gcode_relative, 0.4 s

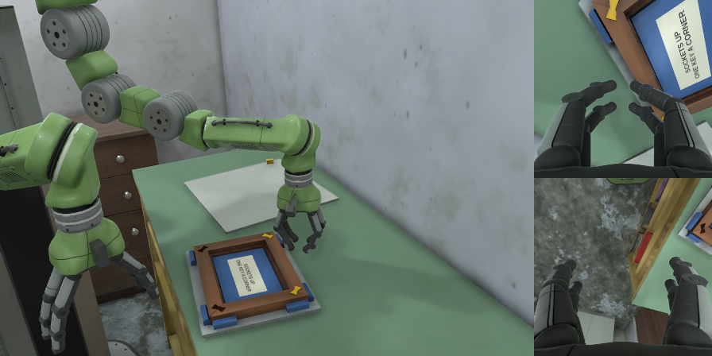R 632 -65 205, 0 0 -100, 0 100 0, 126, tips 18 -74 147, 18 74 147, -18 74 147, -18 -74 147. L 587 403 79, 0 0 -100, -87 -49 0, 18, tips 18 17 147, 18 -17 146, -18 -17 146, -18 17 146. Base. Camera 1204 -241 653, -68 61 -42, 69 73 -5

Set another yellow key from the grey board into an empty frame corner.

T1 G91 G1 X0.2 Y0.5 Z-0.1
T2 G91 G1 X-63.8 Y70.7 Z0.0 A0.0 B0.1 C13.5 S18.6
